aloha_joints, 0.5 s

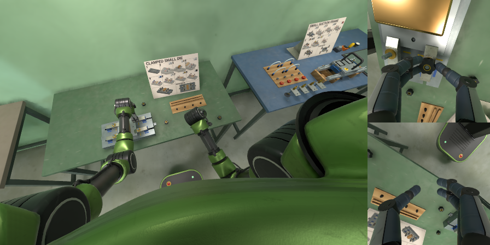R joints -16 -12 118 -36 -87 -119, 416 -194 173, 0 0 -100, -64 76 0, 32, tips 0 -25 145, 12 24 146, -12 24 146. L joints -1 19 69 -6 -56 -169, 622 214 94, -13 -2 -99, 98 13 -13, 25, tips 0 22 145, 12 -20 147, -12 -21 147. Torso joints 833. Base. Camera 93 -16 957, 42 -11 -90, -25 -97 0
[-0.023, 0.335, 1.207, -0.097, -0.983, -2.955, 0.20, 0.000, 0.022, 0.145, 0.012, -0.020, 0.147, -0.012, -0.021, 0.147, -0.273, -0.207, 2.052, -0.624, -1.520, -2.071, 0.26, 0.000, -0.025, 0.145, 0.012, 0.024, 0.146, -0.012, 0.024, 0.146, 0.833, 0.000, 0.000, 0.000]

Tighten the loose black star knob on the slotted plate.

[-0.066, 0.372, 1.149, -0.448, -1.176, -2.181, 0.30, 0.000, 0.028, 0.145, 0.012, -0.027, 0.147, -0.012, -0.027, 0.147, -0.273, -0.207, 2.053, -0.623, -1.520, -2.071, 0.26, 0.000, -0.025, 0.145, 0.012, 0.025, 0.147, -0.012, 0.024, 0.146, 0.833, 0.000, 0.000, 0.000]
